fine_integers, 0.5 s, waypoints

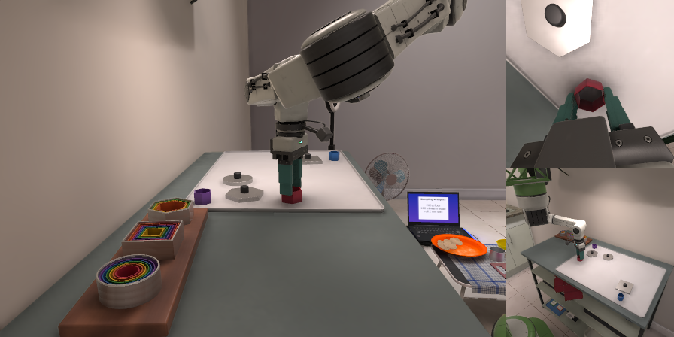R 603 23 39, 0 0 -100, -21 -98 0, 46. Base. Camera 446 818 289, 29 -92 -25, -96 -29 -3
60256,2273,3907,31211,-3289,31,4602,0,0,0

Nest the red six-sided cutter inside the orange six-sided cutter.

61790,3999,10372,31217,-3296,34,4005,-4,-15,-2
